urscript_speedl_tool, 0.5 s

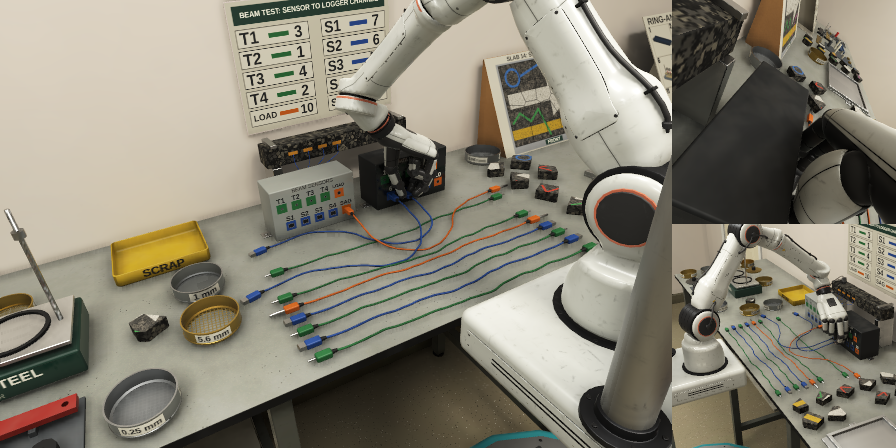R 138 491 1027, -2 100 4, 94 0 34, 9, tips 20 51 176, 33 80 178, 8 81 177, -15 61 80, -31 59 72. Base. Camera 539, -4 49 87, 100 9 0

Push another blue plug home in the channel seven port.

speedl(in_tool([0.003, -0.001, 0.000, 0.00, 0.00, 0.03]), a=5)
rq_move(255)
set_thumb([-0.007, -0.056, 0.022])
set_index([0.004, 0.027, 0.010])
set_middle([0.000, 0.023, 0.013])
set_ring([0.000, 0.000, 0.000])
set_little([0.000, 0.000, 0.000])
set_base([0.000, 0.000, 0.000])
